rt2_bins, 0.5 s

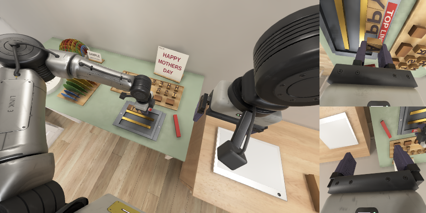R 360 -80 319, 0 0 -100, 0 100 0, 94. L 434 181 67, 0 1 -100, 100 2 0, 31. Camera 220 23 567, 44 17 -88, 36 -93 0

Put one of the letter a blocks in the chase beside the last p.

0 128 128 128 128 128 128 0 124 125 117 128 128 128 187
